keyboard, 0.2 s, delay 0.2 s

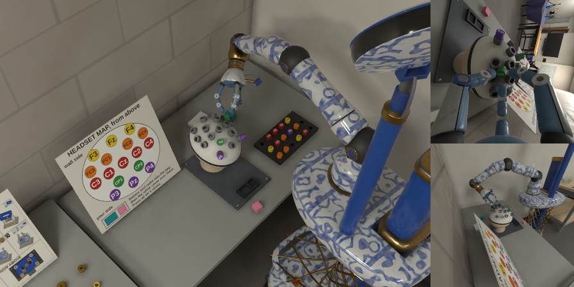R 39 1355 1213, -17 50 -85, -61 -73 -30, 27, tips 0 -22 146, 19 10 146, -19 11 147. Base. Camera 2331, -1 79 61, 100 1 0

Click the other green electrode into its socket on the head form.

> f2 q2 j6
